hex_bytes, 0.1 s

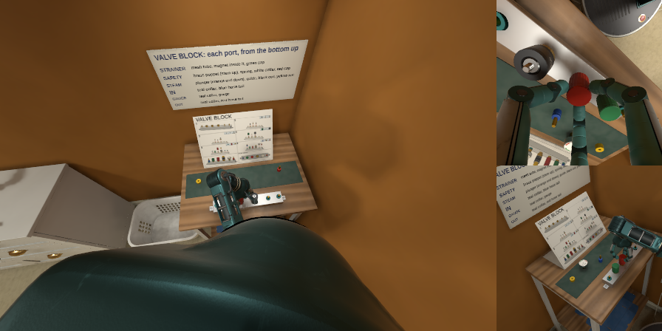R -40 756 302, 0 100 1, -96 0 -30, 32, tips 0 -25 152, 21 12 152, -21 12 152. Base. Head 20 57. Camera 844, 0 84 54, 100 0 0

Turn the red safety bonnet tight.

8008008007FB80565AC348007ED8008178108047EE810805800800800800800
